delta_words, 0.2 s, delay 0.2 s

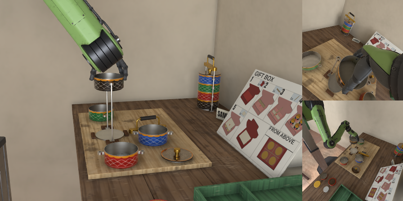R -153 275 1248, -3 100 7, 91 0 42, 96, tips 14 -16 121, 22 106 124, 3 104 127, -14 100 123. Base. Camera 1322, 1 28 96, 100 -2 0

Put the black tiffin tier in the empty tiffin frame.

R down 12 tipaway 0 close 5t496510502i499498501m500489501r501490501 B500500500
